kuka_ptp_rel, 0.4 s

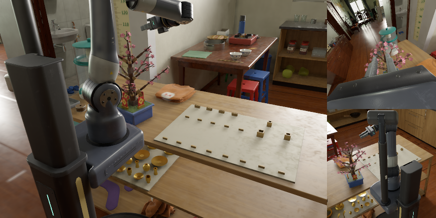R joints 24 13 93 68 97 69, 435 58 1264, 17 93 -32, 98 -18 1, 25. Torso joints 543. Base. Camera -544 -630 1449, 76 47 -44, 52 -86 -3

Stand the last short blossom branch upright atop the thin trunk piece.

END
